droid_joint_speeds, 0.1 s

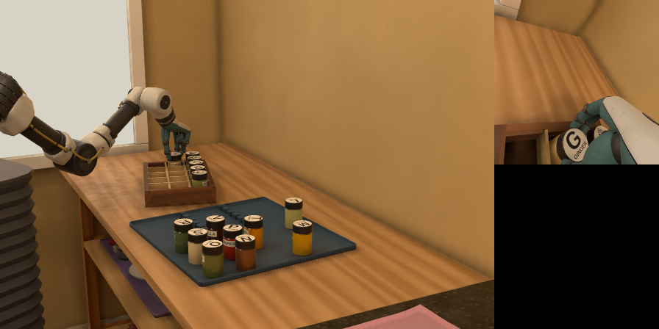R joints 52 -8 75 -1 -84 -7, 677 -152 85, 0 0 -100, 98 18 0, 40, tips 15 21 124, 23 75 125, 6 76 125, -10 43 56, -22 42 51. Torso joints 252. Base. Camera -884 -1664 637, 76 59 -26, 61 -79 -1

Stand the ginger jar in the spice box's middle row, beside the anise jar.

[0.04, 0.01, 0.05, 0.01, -0.08, 0.00, 0.52, -0.001, -0.027, 0.001, -0.001, 0.025, 0.003, 0.000, 0.024, 0.002, 0.000, 0.000, 0.000, 0.000, 0.000, 0.000, 0.000, 0.000, 0.000, 0.00]
